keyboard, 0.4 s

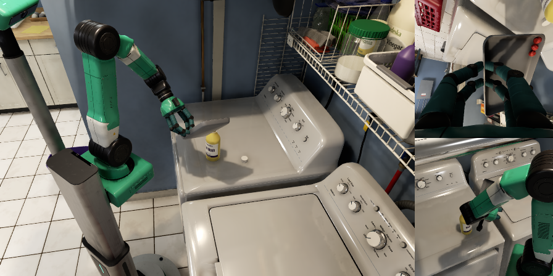R -81 720 868, 51 67 -54, 70 4 71, 0, tips 18 -5 145, 18 7 146, -18 7 146, -18 -5 145. Camera 1940, 0 65 76, 100 0 0

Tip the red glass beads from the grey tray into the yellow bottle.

> d56 f14 w5 k4 q10 j1
